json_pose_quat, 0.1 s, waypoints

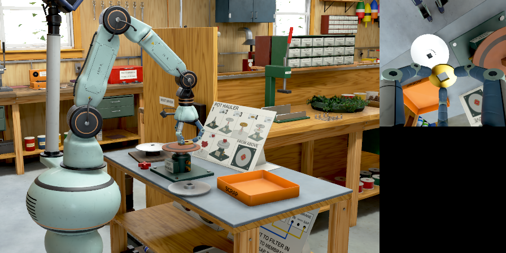R 375 -89 184, 0 1 -100, 87 50 1, 48, tips 0 -32 134, 27 16 134, -28 16 134. Base. Camera -618 -1592 615, 55 81 -20, 83 -56 -1
{"arm": {"position": [0.375, -0.089, 0.184], "rotation": [0.001, -0.500, -0.866, -0.007], "gripper": 0.048, "thumb": [0.000, -0.032, 0.134], "index": [0.027, 0.016, 0.134], "middle": [-0.028, 0.016, 0.134]}, "base": [0.000, 0.000, 0.000]}

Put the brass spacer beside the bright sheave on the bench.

{"arm": {"position": [0.354, -0.131, 0.128], "rotation": [0.001, -0.500, -0.866, 0.002], "gripper": 0.033, "thumb": [0.000, -0.029, 0.132], "index": [0.023, 0.013, 0.133], "middle": [-0.024, 0.014, 0.133]}}
